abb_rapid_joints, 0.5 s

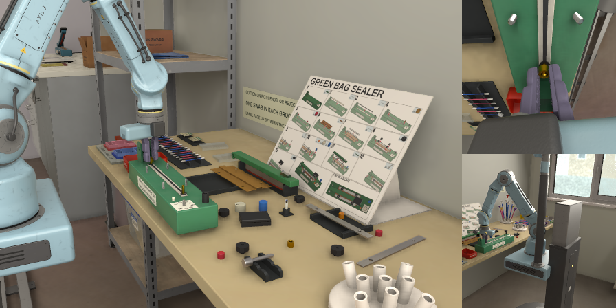R joints -35 28 -19 129 13 30 72, 425 132 81, 0 0 -100, -98 -18 0, 11. Torso joints 457. Base. Camera 79 -977 417, 44 85 -28, 89 -46 0
MoveAbsJ [-35.4,28.2,-19.1,128.6,13.2,29.8,71.5], vmax, fine, tool0;
g_MoveTo 11.4;
Set_torso [456.6];
Set_base [0.0,0.0,0.0];

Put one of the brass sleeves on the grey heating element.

MoveAbsJ [-34.9,28.9,-18.5,128.7,14.0,28.9,71.3], vmax, fine, tool0;
g_MoveTo 21.6;
